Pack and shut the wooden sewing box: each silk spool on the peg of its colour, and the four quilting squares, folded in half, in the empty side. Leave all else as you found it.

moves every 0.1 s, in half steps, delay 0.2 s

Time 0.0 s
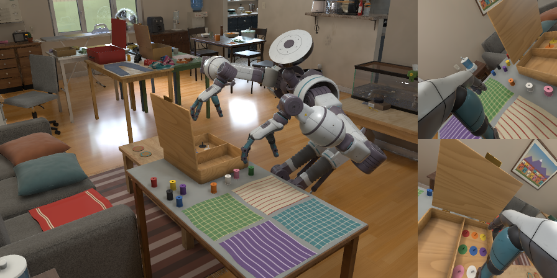C524 R493672715500600500403500475119t521486652i530630654m506630655e496633834 L548679603500600500597500525119t521513652i530370654m506370654e667689613

hold
R503502498m500499500
R508504493500498500500
R514506485t500501500m501500500
R523510477500496500500t500506501i500496501m500499500
R532514467500494500500t500501500i500499500m500498500
R538518461500492500500t500502501i500496501m500495500
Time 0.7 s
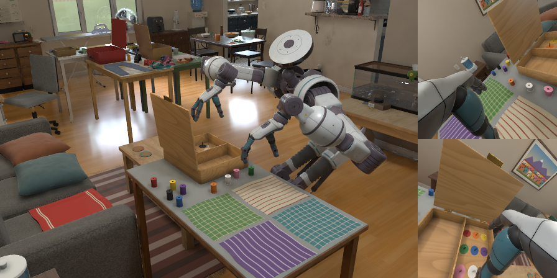C524 R494673713500600500404500474119t521487652i530630654m506630654e496633833 L548679603500600500597500525119t521513652i530370654m506370654e667689613

R543520458500492500500t500504501i500495500m500495500e499504459
R543520458500492500500m500495500e501500455
R543518458500492500500t500506500i500495500m500495500e501504455
R543518458500492500500t500502500i500499500m500499500e501506458
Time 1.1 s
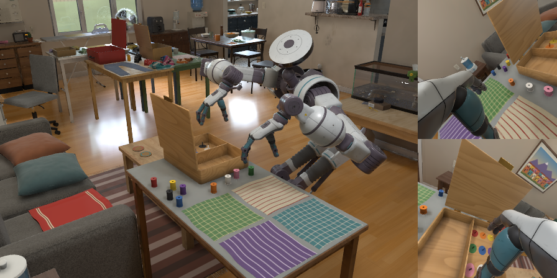C524 R501676706500600500405500469114t521490653i530625655m506625654e496634825 L548679603500600500597500525119t521513652i530370654m506370654e667689613

R543520458500490500500t500507501i500494501m500497500e503506454
R543520458500490500500t500501500i500498500e504504456
R543518458499492498500t500503500i500496500m500495500
R543520458499492498500t500502499i500497499m500495500
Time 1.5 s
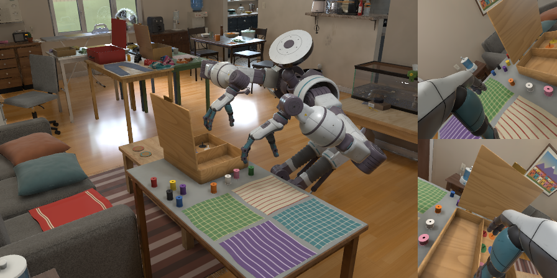C524 R510681698499600501407500463104t522496654i530620655m506622654e496635816 L548679603500600500597500525119t521513652i530370654m506370654e667689613

R541522459500492500500i500496500m500495500
R541520459500492500500t500503500i500496500m500495500
R543518458498492501500t500505500i500495500m500495500e507508456
R543518458498492501500m500495500e509506455
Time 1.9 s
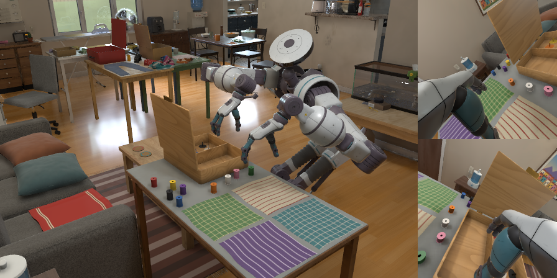C524 R519684689500600500409500458094t522501653i530614654m506616654e497637807 L548679603500600500597500525119t521513652i530370654m506370654e667689613

R543520458500492500500t500504500i500495500m500495500e510504454
R543518458499492498500t500504500i500495500m500495500e512506453
R543518458499492498500t500504500i500495500m500495500e511508456
R543520458500490500500t500504500i500495500m500495500
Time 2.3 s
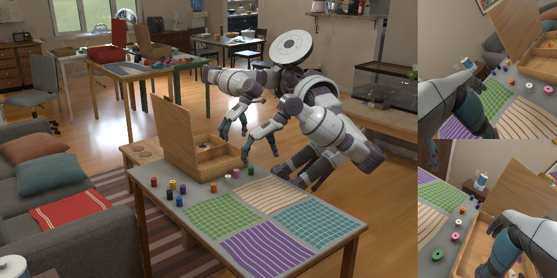C524 R527688681499600500412500453084t522505653i530609655m506610654e499638797 L548679603500600500597500525119t521513652i530370654m506370654e667689613

R543520458500490500500t500504500i500495500m500495500
R541520459500492500500t500504500i500495500m500495500
R541520459498492501500t500507500i500495500m500495500
R540522462498492501500t500504500i500496500m500495500e514508461
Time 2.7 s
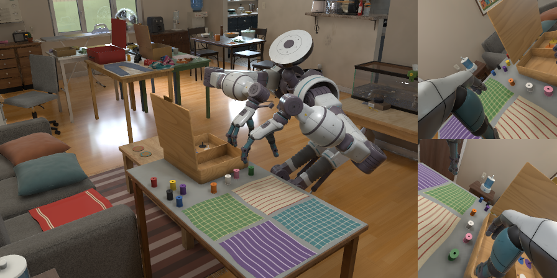C524 R537693671500600501415500447072t522510653i530602655m506603654e503641785 L548679603500600500597500525119t521513652i530370654m506370654e667689613

R536534467499492498500t500504500i500495500m500495500e515510463
R529548471t500504500m499495500e513520467
R518562480500496500500i500496500m499496500
R509570492t500504500m500497500
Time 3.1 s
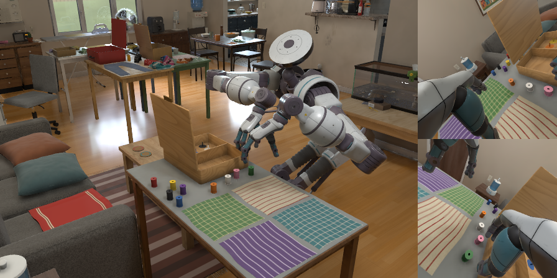C524 R544697665500600500418500443062t522515653i529597655m506598654e505642779 L548679603500600500597500525119t521513652i530370654m506370654e667689613

R502560499t499504500
R501542502t500501500
R502520499t500505500i500496500m500498500
R502508499t500501500i501500500m499500500
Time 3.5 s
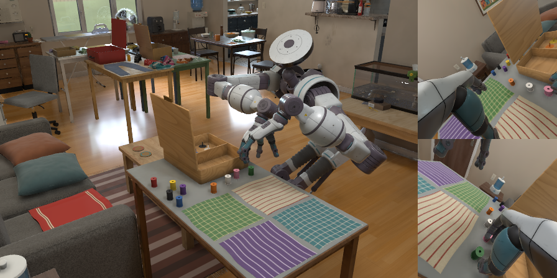C524 R546710662500600501419500442053t522520653i529593655m506593654e506649775 L548679603500600500597500525119t521513652i530370654m506370654e667689613

R500502500t500503500i500499500m500499500
Rt500501500i500502500m500501500
hold
hold
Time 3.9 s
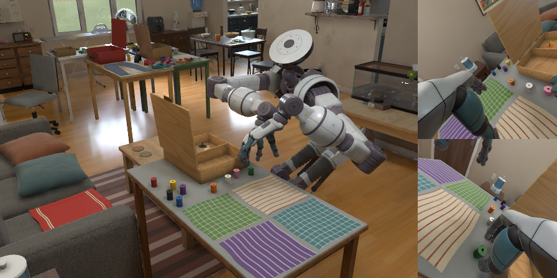C524 R547713662500600500419500441050t522522653i530592655m506593654e506651775 L548679603500600500597500525119t521513652i530370654m506370654e667689613

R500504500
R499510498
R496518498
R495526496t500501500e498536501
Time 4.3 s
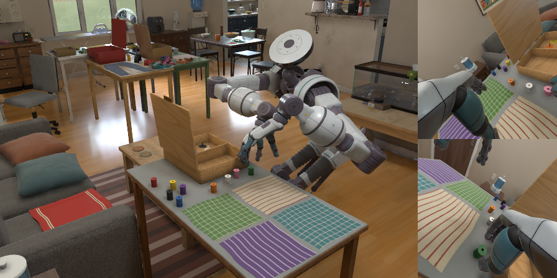C524 R546713662500600500419500441050t522523653i530593655m506593654e506651775 L548679603500600500597500525119t521513652i530370654m506370654e667689613

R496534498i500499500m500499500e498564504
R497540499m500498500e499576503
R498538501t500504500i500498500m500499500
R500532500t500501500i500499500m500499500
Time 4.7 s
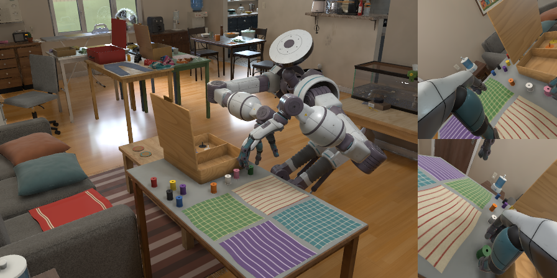C524 R546720661500600500419500441048t522524653i530592655m506592654e506662775 L548679603500600500597500525119t521513652i530370654m506370654e667689613

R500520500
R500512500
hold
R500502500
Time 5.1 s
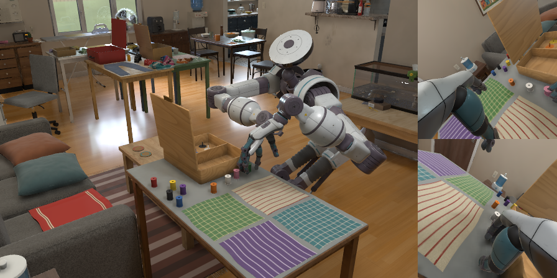C524 R546725661500600500419500441046t522525653i530591655m506592654e506666775 L548679603500600500597500525119t521513652i530370654m506370654e667689613

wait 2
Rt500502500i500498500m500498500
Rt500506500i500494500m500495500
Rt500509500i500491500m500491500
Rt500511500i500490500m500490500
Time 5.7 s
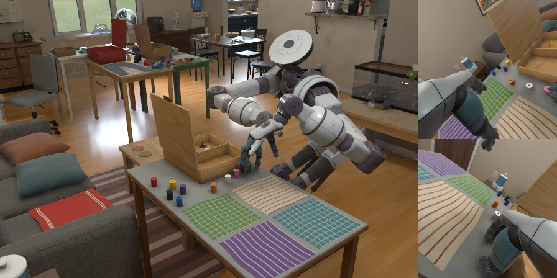C524 R546725662500600500419500441044t522526653i530590655m506590654e506667775 L548679603500600500597500525119t521513652i530370654m506370654e667689613

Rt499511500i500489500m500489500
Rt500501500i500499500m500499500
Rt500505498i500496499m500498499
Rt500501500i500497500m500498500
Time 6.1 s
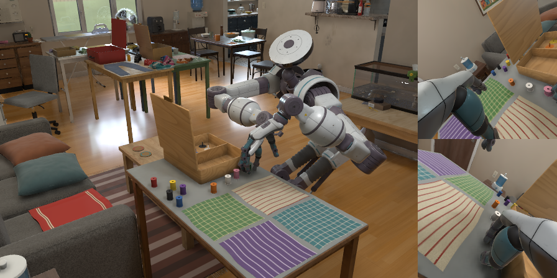C524 R546725662500600500419500441020t521538654i530578655m506578655e506667775 L548679603500600500597500525119t521513652i530370654m506370654e667689613

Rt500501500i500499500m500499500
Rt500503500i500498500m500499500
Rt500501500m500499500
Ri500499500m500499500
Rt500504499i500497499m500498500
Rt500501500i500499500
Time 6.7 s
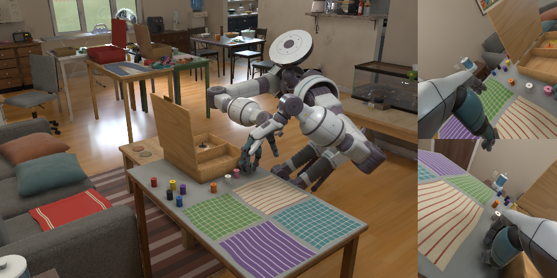C524 R546725662500600500419500441016t522540653i530575654m506577654e506667775 L548679603500600500597500525119t521513652i530370654m506370654e667689613

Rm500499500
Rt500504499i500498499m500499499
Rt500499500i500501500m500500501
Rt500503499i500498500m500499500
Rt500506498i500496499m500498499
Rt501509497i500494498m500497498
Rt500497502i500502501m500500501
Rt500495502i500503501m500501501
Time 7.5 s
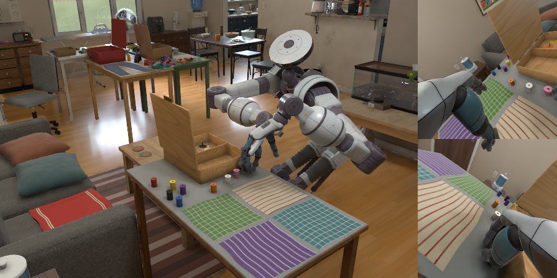C524 R546725662500600500419500441006t522547651i530571653m506574654e506667775 L548679603500600500597500525119t521513652i530370654m506370654e667689613

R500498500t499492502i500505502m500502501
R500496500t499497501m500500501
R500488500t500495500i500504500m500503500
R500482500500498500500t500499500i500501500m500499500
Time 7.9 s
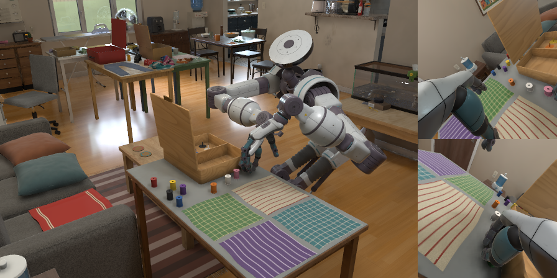C524 R546725662500600500419500441010t522543653i530573654m506575654e506666775 L548679603500600500597500525119t521513652i530370654m506370654e667689613

R500476500t500497500i500504500m500503500
R500472500500496500500t500499500i500501500m500501500
R500468500t500496500i500504500m500505500
R498468501500496500500t500497500m500502500e498478504
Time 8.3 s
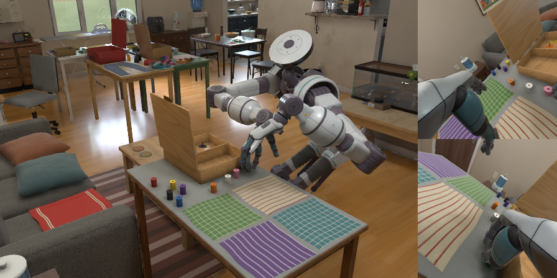C524 R546721662500600500420500441017t521540653i530577655m506576655e505664776 L548679603500600500597500525119t521513652i530370654m506370654e667689613

R499472503500496500500t500497500i500503500m500503500e494480510
R499476505500496500500e494484510
R495480512500494500500t500497500i500503500m500504500e491490517
R492484518500490500500m500502500e487492529
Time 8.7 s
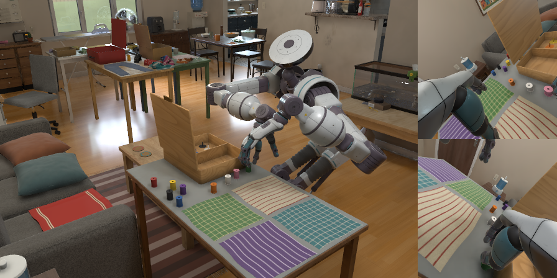C524 R546715662500600500421500438023t521536653i530580654m506580655e505661777 L548679603500600500597500525119t521513652i530370654m506370654e667689613

R492490526500488500500t500496500i500503500m500503500e485494534
R492498530499486498500t500498500e483498542
R492508530499488498500t500497500i500503500m500503500e483506542
R490518527500490500500
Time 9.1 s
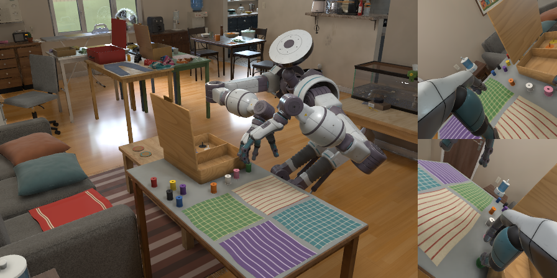C524 R544712665499600500425500434029t521534653i530583654m506583655e503659781 L548679603500600500597500525119t521513652i530370654m506370654e667689613

R494532517t500496500i500503500m500503500
R497542506t500498500
R501546502t500497500i500503500m500503500
R502542499t501496500i500504500m500504500
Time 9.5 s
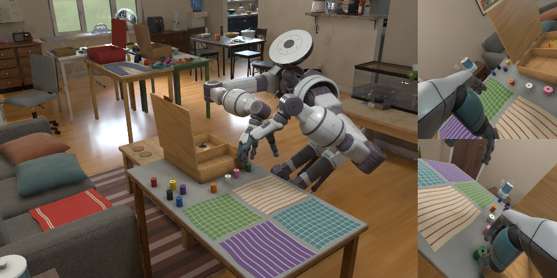C524 R543717671500600500430500429036t521530653i530586654m506586655e500663789 L548679603500600500597500525119t521513652i530370654m506370654e667689613

R500530500
R500520500e499508503
R500512500e500500500
R500504500t500499500
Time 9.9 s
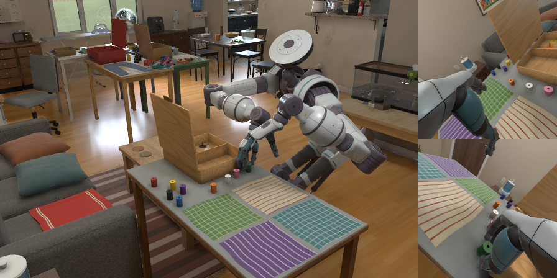C524 R543724671500600500430500429044t522526653i530590654m506590655e500667789 L548679603500600500597500525119t521513652i530370654m506370654e667689613

hold
hold
hold
Rt500502500i500498500m500497500
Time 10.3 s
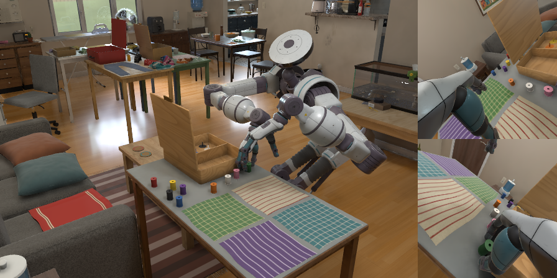C524 R543725671500600500430500429045t522525653i530590654m506591655e500667789 L548679603500600500597500525119t521513652i530370654m506370654e667689613

Rt500505500i500495500m500494500
Rt500509500i500492500m500491500
Rt500510500i500490500m500494500
Rt500508500i500495500m500494500
Rt500502500i500495500m500496500
Rt500499500i500499500
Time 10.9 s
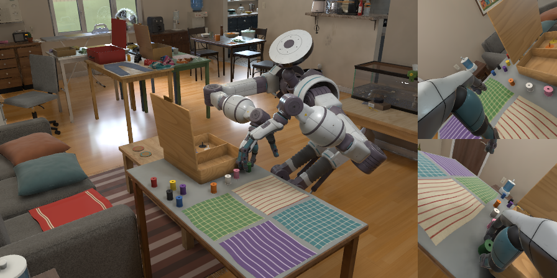C524 R543725671500600500430500429027t522535653i530581655m506582655e500667789 L548679603500600500597500525119t521513652i530370654m506370654e667689613

Rt500500499i500497499m500500499
Rt500502499i500499499
Rt500504500i500498500m500499500
Rm500499500
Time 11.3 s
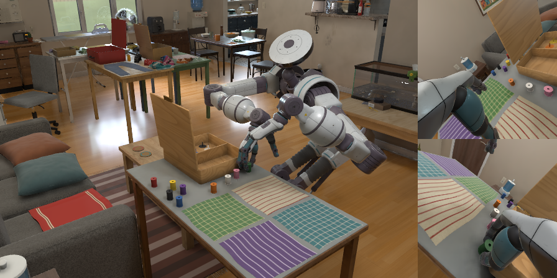C524 R543725671500600500430500429024t522535653i530579655m506579655e500667789 L548679603500600500597500525119t521513652i530370654m506370654e667689613

hold
Ri500496499m500499499
Rt500503499m500499500
R500496500m500499500
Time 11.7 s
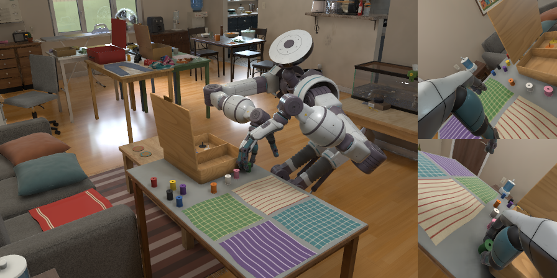C524 R543725671500600500430500429022t521536653i530579655m506578654e500667789 L548679603500600500597500525119t521513652i530370654m506370654e667689613

R500490500t501503499
R500476500
R500462500
R500448500e497468502
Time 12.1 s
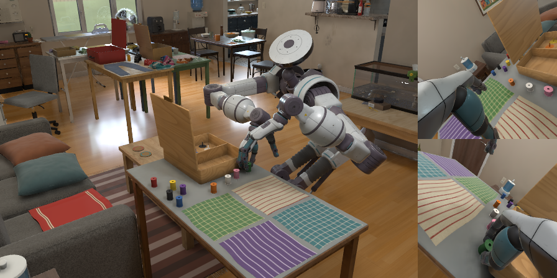C524 R543724671500600500430500429021t521536653i530579655m506577654e500666789 L548679603500600500597500525119t521513652i530370654m506370654e667689613

R500438500e497460502
R500430500e498458501
R498430501e500462500
R483436507e495464515
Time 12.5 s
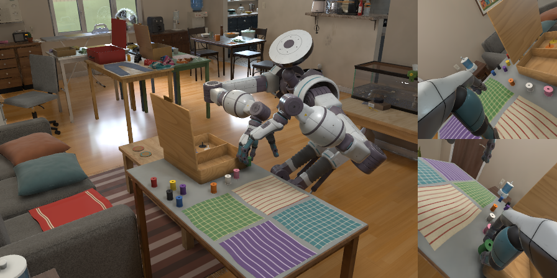C524 R543715671500600500430500429021t521536653i530579655m506577654e500661789 L548679603500600500597500525119t521513652i530370654m506370654e667689613

R465448519502502499500
R441464530502504499500
R427484541500506500500
R420498545500508500500e482502571
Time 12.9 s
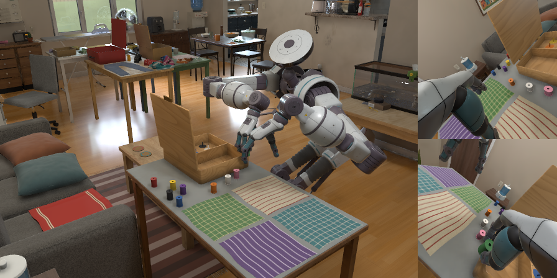C524 R540702672500600500430500429021t522536653i530579655m506577654e499654791 L548679603500600501597500525119t521513652i530370654m506370654e667689613

R418502546500508500500e483502573
R417500544500506500500e487500568
R417502544500506500500e489506567
R417500544500508500500e492502565
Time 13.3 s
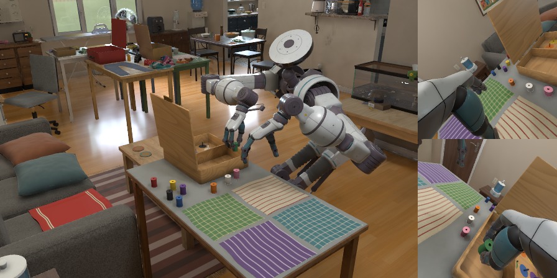C524 R524700681500600500426500433021t522536653i530579655m506577654e496654804 L548679603500600500597500525119t521513652i530370654m506370654e667689613

R418500546500508500500e494504561
R418500546500508500500e496502560
R420502545500508500500e497504558
R417500544501506502500e499502557
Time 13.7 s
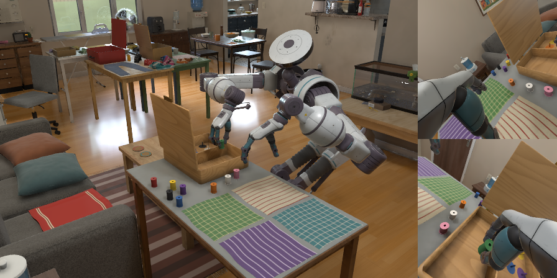C524 R507699690500600500423500436021t522536653i530579655m506577654e494654818 L548679603500600500597500525119t521513652i530370654m506370654e667689613

R419500543501506502500e499504554
R430512539500506500500e500510544
R450532530500506500500e500520532
R471544517e501524518
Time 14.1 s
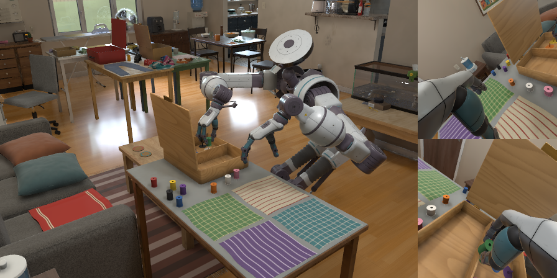C524 R491700699500600500420500440021t522536653i530579655m506577654e493655829 L548679603500600500597500525119t521513652i530370654m506370654e667689613

R489546504e501524509
R498536501e501518502
R502524499
R500510500
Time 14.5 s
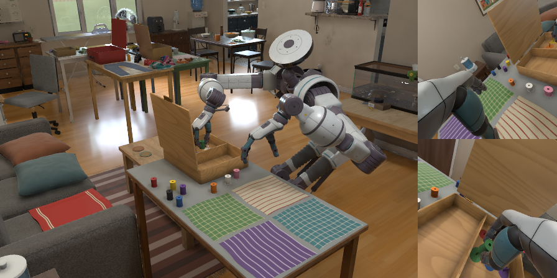C524 R484707703500600500419500442021t522536653i530579655m506577654e494659834 L548679603500600500597500525119t521513652i530370654m506370654e667689613

R500506500
hold
hold
hold
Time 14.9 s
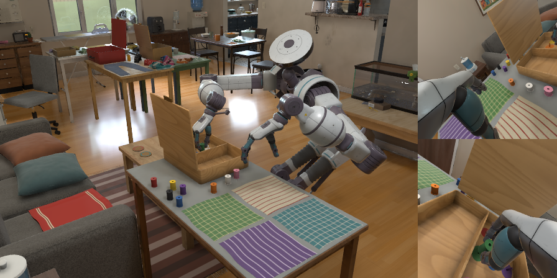C524 R484710703500600500419500442021t522536653i530579655m506577654e494661834 L548679603500600500597500525119t521513652i530370654m506370654e667689613

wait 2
R497502499
hold
R496504500
R496504500
R496508500
R497512499
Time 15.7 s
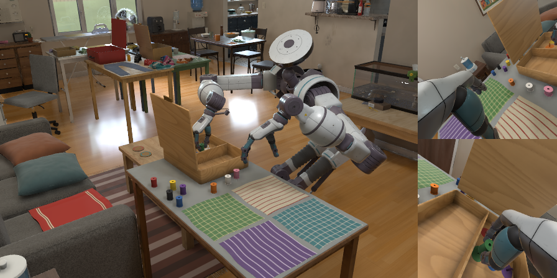C524 R483711703500600500419500442021t522536653i530579655m506577654e494662834 L548679603500600500597500525119t521513652i530370654m506370654e667689613

R500516500
R502514499
R502512499
R500510500
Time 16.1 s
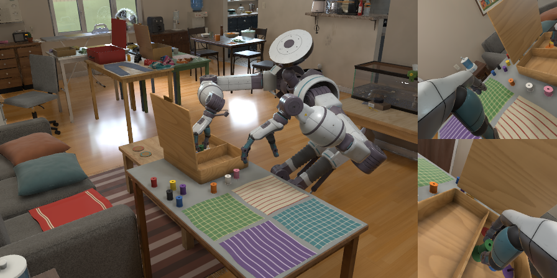C524 R482713703500600500419500442021t522536653i530579655m506577654e494663834 L548679603500600500597500525119t521513652i530370654m506370654e667689613

hold
R500504500
hold
hold
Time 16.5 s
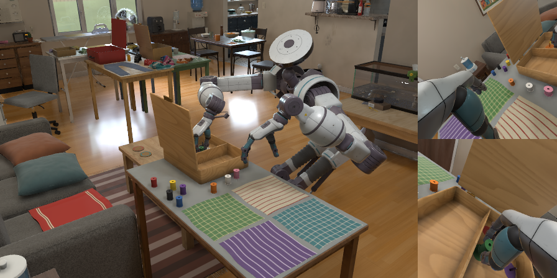C524 R482715703500600500419500442021t522536653i530579655m506577654e494664834 L548679603500600500597500525119t521513652i530370654m506370654e667689613

hold
R500502500
R500504500
R500508500
R500512500
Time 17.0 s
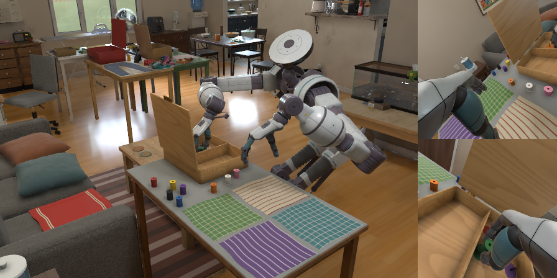C524 R483716703500600500419500442021t522536653i530579655m506577654e494665834 L548679603500600500597500525119t521513652i530370654m506370654e667689613

R500514500
R500514500
R500510500
R500508500e499496503
